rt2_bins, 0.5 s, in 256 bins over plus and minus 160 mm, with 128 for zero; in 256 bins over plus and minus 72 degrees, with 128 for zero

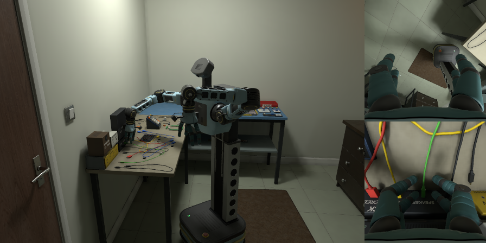R 478 -427 853, 9 -6 -99, 55 83 0, 27, tips 19 -22 131, 19 21 131, -19 21 131, -19 -21 131. L 410 368 1136, 0 0 -100, -1 -100 0, 112, tips 19 66 131, 19 -66 131, -19 -66 131, -19 66 131. Base. Camera 977 1369 1600, -44 -84 -31, -88 47 -1

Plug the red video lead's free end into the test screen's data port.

0 140 194 130 130 132 173 191 128 128 128 128 128 128 128 128 128 128 128 128 128 128 128 128 128 128 0 128 128 128 128 128 128 128 128 128 128 128 128 128 128 128
